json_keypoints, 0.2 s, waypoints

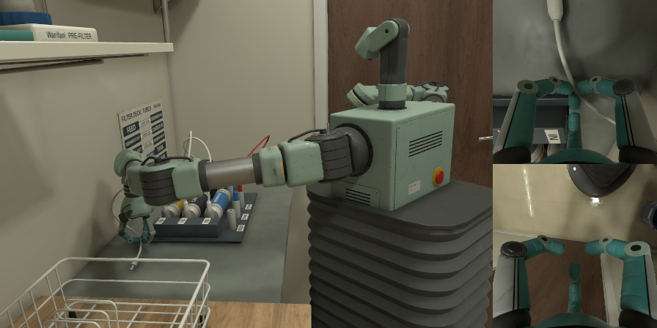R 274 -311 141, -24 -5 -97, 93 25 -25, 33, tips 0 -24 133, 21 13 133, -21 12 132. L 543 460 22, 1 0 -100, 31 95 0, 5, tips 0 12 133, 9 -6 133, -8 -5 133. Base. Camera -537 898 552, 76 -59 -27, -63 -77 -6
{"right": {"points": [303.1, -304.2, 256.8, 249.1, -317.2, 147.2, 298.3, -303.9, 134.0], "thumb": [0.0, -24.4, 132.5], "index": [20.8, 12.5, 132.7], "middle": [-21.0, 12.1, 132.5]}, "left": {"points": [542.4, 459.9, 142.1, 547.0, 471.9, 22.1, 539.3, 447.8, 22.1], "thumb": [0.0, 11.5, 133.1], "index": [8.9, -6.2, 133.4], "middle": [-7.9, -5.3, 132.7]}, "base": [0.0, 0.0, 0.000]}

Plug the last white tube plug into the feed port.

{"right": {"points": [302.8, -304.0, 256.9, 248.9, -317.1, 147.3, 298.1, -303.7, 134.1], "thumb": [0.0, -24.7, 132.8], "index": [21.3, 12.2, 132.1], "middle": [-21.7, 12.4, 132.5]}, "left": {"points": [540.3, 460.9, 140.9, 543.9, 470.1, 20.9, 537.8, 451.0, 21.0], "thumb": [0.0, 6.5, 130.1], "index": [2.6, -1.8, 128.7], "middle": [-3.7, -1.8, 129.1]}}
